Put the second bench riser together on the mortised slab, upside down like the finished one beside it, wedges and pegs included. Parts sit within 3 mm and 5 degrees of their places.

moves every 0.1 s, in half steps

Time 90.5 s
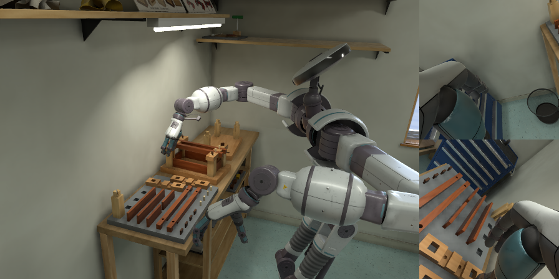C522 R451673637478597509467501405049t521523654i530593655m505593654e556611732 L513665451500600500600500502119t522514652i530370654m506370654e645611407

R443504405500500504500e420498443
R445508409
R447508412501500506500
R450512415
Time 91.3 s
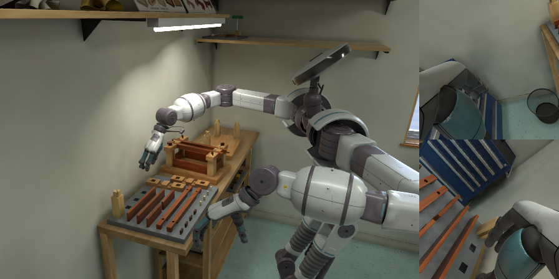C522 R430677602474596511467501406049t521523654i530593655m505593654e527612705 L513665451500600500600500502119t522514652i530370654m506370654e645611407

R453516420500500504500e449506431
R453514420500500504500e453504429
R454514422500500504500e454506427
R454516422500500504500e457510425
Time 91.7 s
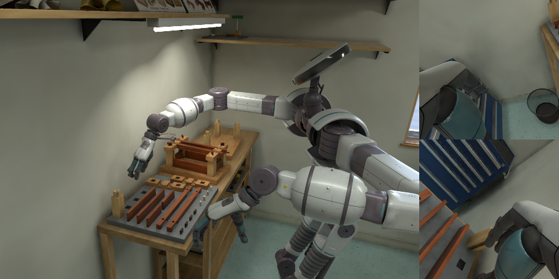C522 R420680586472595511467501406049t521523654i530593655m505593654e517613690 L513665451500600500600500502119t522514652i530370654m506370654e645611407

R452516423501500506500e458510422
R451514421e461510419
R454516422502500504500e464512415
R454514422502500504500e467512412
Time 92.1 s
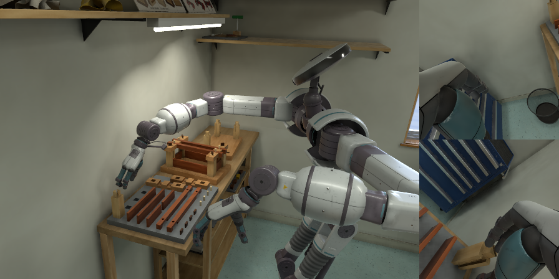C522 R410683569470595511466501406049t521523654i530593655m505593654e509616673 L513665451500600500600500502119t522514652i530370654m506370654e645611407

R454512427e473512415
R471510454500502504500
hold
R499498503
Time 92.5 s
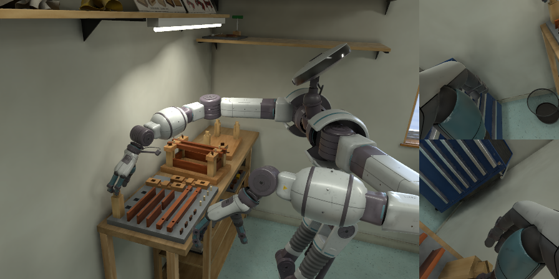C522 R405685561468594512466500406049t521523654i530593655m505593654e505617661 L513665450500600500600500502119t522514652i530370654m506370654e645611407

hold
hold
hold
hold
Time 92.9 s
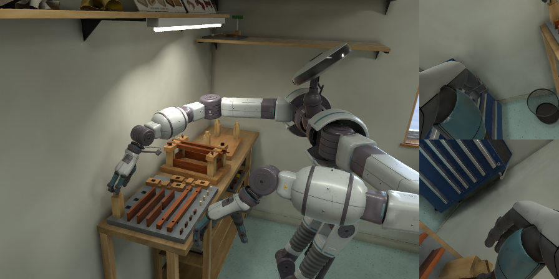C522 R405685561468594512466500406049t521523654i530593655m505593654e505617662 L513665451500600500600500502119t522514652i530370654m506370654e645611407

hold
hold
hold
R491526504500498500500
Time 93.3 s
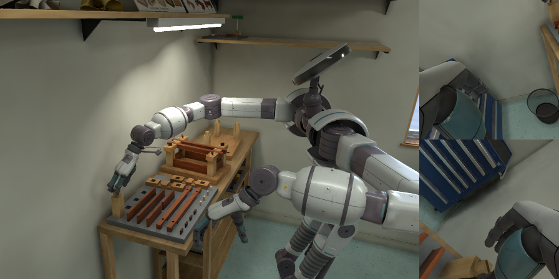C522 R405685561468594512466500406049t521523654i530593655m505593654e505617662 L513665451500600500600500502119t522514652i530370654m506370654e645611407

R481552507t500502500i500497500m500498500
R477570507501498497500t500506500i500494500m500495500
R477558507i500494500
R487536504500498500500t500505500i500494500m500495500
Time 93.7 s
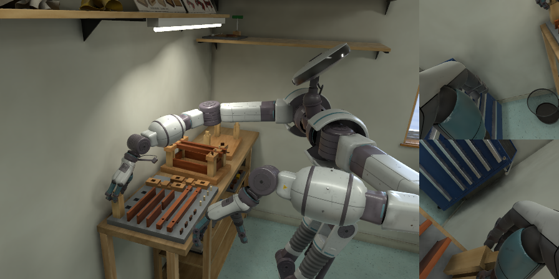C522 R400697563469594512467501406039t522528654i529587655m506588654e505625658 L513665451500600500600500502119t522514652i530370654m506370654e645611407

R496516502t500504500m500495500
Rt500503499i500496499m500499500
Rt501513497i500491498m500498499
Rt502522494i500486496m500495498
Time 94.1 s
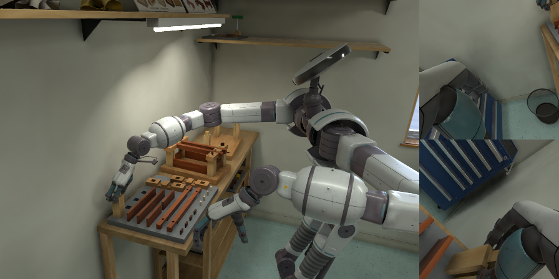C522 R400698563468594511468501405034t522531653i530585655m506586654e505627657 L513665451500600500600500502119t522514652i530370654m506370654e645611407

Rt502520495
R500500500i500485496m501494498
Rt501518496i500486497
Rt501517496i500487497
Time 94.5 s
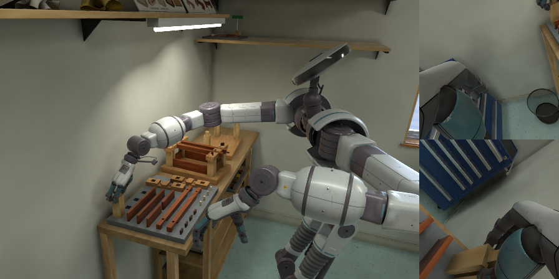C522 R400698563468594511468500405032t522532653i530584655m506585654e505627657 L513665451500600500600500502119t522514652i530370654m506370654e645611407

R500498500t501516496i500488497m500495499
R500484500t501514497i499489497m500496499e500482500
R500468500t501513497i499490497m500497499
R498454501t501512498i500491498
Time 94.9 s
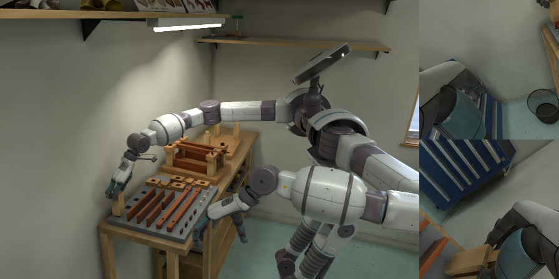C522 R400693563468594511468500405033t521532653i530584655m506585654e505624657 L513665451500600500600500502119t522514652i530370654m506370654e645611407

R503462501t501511498i500492498
R500474500
Rt501511498m500498500
Rt501510498
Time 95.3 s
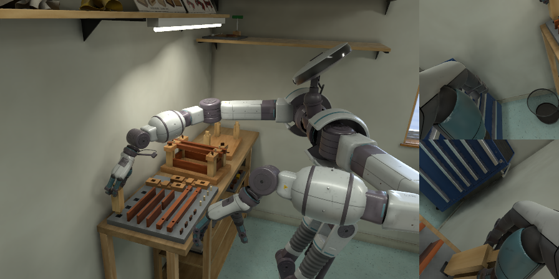C522 R400690563468594511468501405033t521531653i530584655m506586654e505622658 L513665451500600500600500502119t522514652i530370654m506370654e645611407

hold
Ri500493498
Rt501509498
R503498501
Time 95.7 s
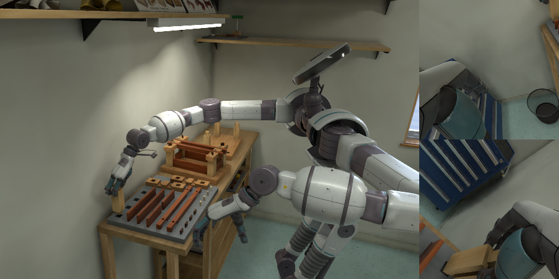C522 R400690563468594511468501405033t521531653i530584654m506586654e505622658 L513665451500600500600500502119t522514652i530370654m506370654e645611407

R503498501
Rt502510498
Rt502511498i499492499m500497499
Rt502512498
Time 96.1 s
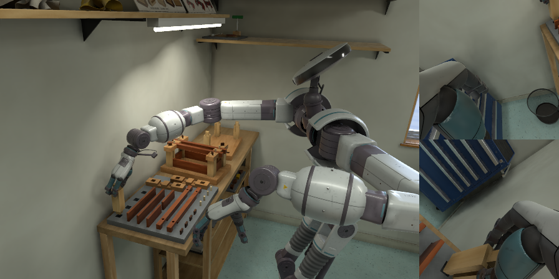C522 R400689563468594511468501405033t522531653i530584655m506585654e505622658 L513665451500600500600500502119t522514652i530370654m506370654e645611407

Ri500491498
R514484515t501510498i500492498
R536458547t501508498i500493498m500498499
R552434572t500507498i500494498e528454600
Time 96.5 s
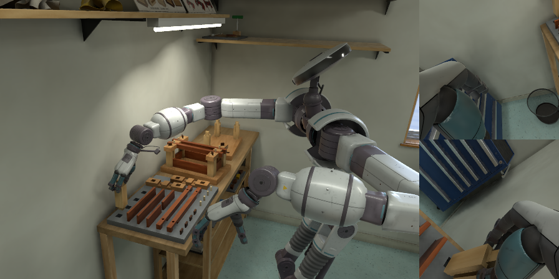C522 R405684569468594512468501405033t522531653i530584655m506585654e506619664 L513665450500600500600500502119t522514652i530370654m506370654e645611407

R559428582t500506499i500495499m500499500e534452603
R560430580t501508499i500494499e540458598
R559432578t501513497i499491498m500497499e545462594
R559432576e549464589
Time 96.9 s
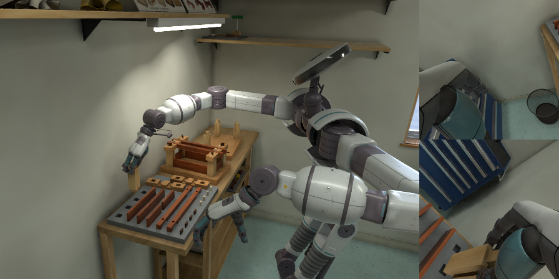C522 R417670585467594511468500405033t522531653i530584655m506585654e514610685 L513665451500600500600500502119t522514652i530370654m506370654e646611407

R559432576t501511498i500492498e552468586
R558430579t501510498e555468582
R559432581t501509498m500498499e558470579
R562438583500498500500e561476577
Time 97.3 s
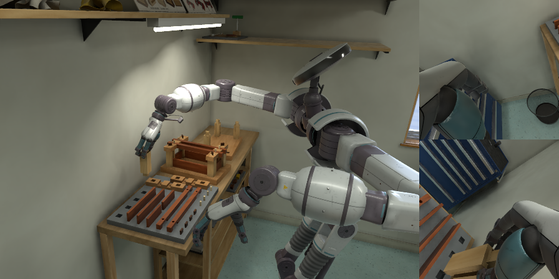C522 R429657601467594511468500405033t522531653i530584655m506585654e525604703 L513665451500600500600500502119t522514652i530370654m506370654e645611407

R565448584e568482578
R567462590t501510498e576490579
R571474592t501511497m500497499e582498578
R572486594t501512497i499492498e588504578
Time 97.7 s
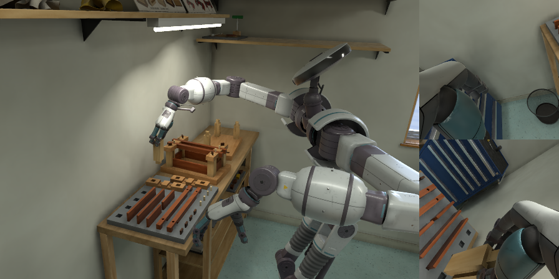C522 R443650619466594511468500405033t522531653i530584655m506585654e541602719 L513665451500600500600500502119t522514652i530370654m506370654e645611407

R573496596e590508572
R573500596t501514497i499490497e595510568
R573502596498500496500t501515497i500489497m500496499e599510563
R572500594
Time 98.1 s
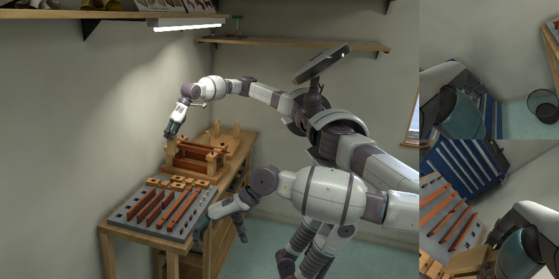C522 R458650639467594510468499405033t522531653i530584654m506585654e560604733 L513665451500600500600500502119t522514652i530370654m506370654e645611407

R573502596
R573502596
R573500596
R573500596t502514497i500490498
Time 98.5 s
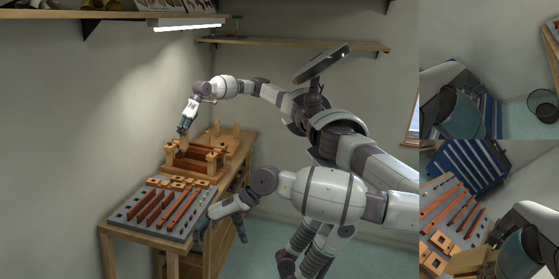C522 R472650658467594510468499405033t522532653i530584654m506585654e582607744 L513665451500600500600500502119t522514652i530370654m506370654e645611407

R571500597t501513497m500497499
R571500597500498500500
R571500597t501512498i499491498
R573498596
